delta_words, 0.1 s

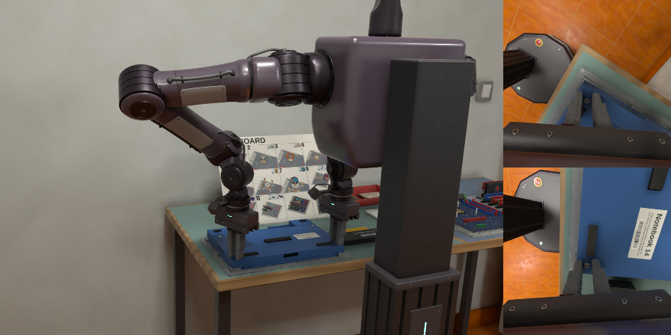R 251 526 1325, 0 100 0, -53 0 85, 14. L -27 527 1214, 0 100 0, -75 0 66, 14. Base. Camera 570, 1 24 97, 100 -2 0

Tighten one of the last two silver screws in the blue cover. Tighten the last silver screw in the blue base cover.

R up 1 away 1 ccw 15 close 14 L away 1 ccw 16 close 14 B500500500
